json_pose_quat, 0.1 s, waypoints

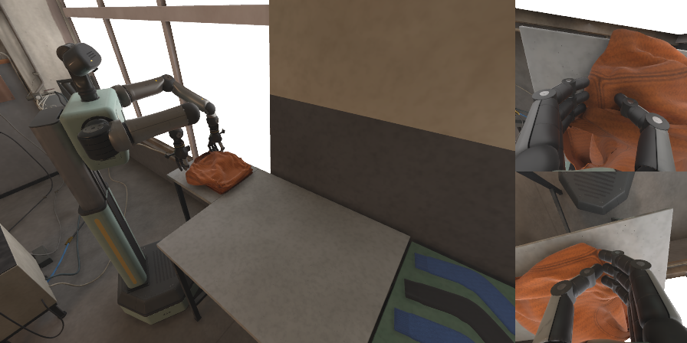R 352 111 92, -1 0 -100, -30 95 0, 0, tips 0 -6 143, 23 6 146, 0 9 147, -23 6 146. L 594 249 62, 1 0 -100, 49 -87 1, 37, tips 0 29 144, 23 -26 146, 0 -26 146, -23 -31 146. Base. Camera 294 -1173 924, 31 75 -59, 91 -41 -4
{"right": {"position": [0.352, 0.111, 0.092], "rotation": [0.003, 0.151, -0.989, 0.001], "gripper": 0.000, "thumb": [0.000, -0.006, 0.143], "index": [0.023, 0.006, 0.146], "middle": [0.000, 0.009, 0.147], "ring": [-0.023, 0.006, 0.146]}, "left": {"position": [0.594, 0.249, 0.062], "rotation": [0.003, 0.967, 0.253, 0.004], "gripper": 0.037, "thumb": [0.000, 0.029, 0.144], "index": [0.023, -0.026, 0.146], "middle": [0.000, -0.026, 0.146], "ring": [-0.023, -0.031, 0.146]}, "base": [0.000, 0.000, 0.000]}

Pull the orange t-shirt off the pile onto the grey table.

{"right": {"position": [0.352, 0.111, 0.091], "thumb": [0.000, -0.005, 0.143], "index": [0.023, 0.005, 0.145], "middle": [0.000, 0.006, 0.146]}, "left": {"rotation": [0.000, 0.967, 0.253, 0.009], "gripper": 0.043, "thumb": [0.000, 0.031, 0.145], "index": [0.023, -0.030, 0.147], "middle": [0.000, -0.030, 0.146], "ring": [-0.023, -0.030, 0.146]}}
